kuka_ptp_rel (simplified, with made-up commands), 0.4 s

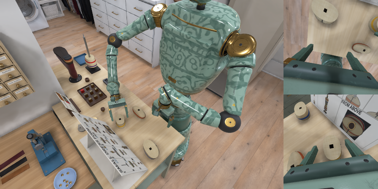R joints 65 34 -120 73 -4 10 -115, 469 -126 856, 30 64 -71, 91 -42 -1, 89. L joints 45 31 -75 116 85 -118 118, 327 101 960, 6 0 -100, 2 -100 0, 110. Torso joints 477. Base. Camera 745 415 1722, -44 -51 -74, -76 65 0

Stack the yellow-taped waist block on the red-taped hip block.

R: PTP_REL {A1 -6.28, A2 -3.27, A3 4.47, A4 -8.97, A5 -2.20, A6 4.16, A7 -3.69}
R: GRIP(49.3)
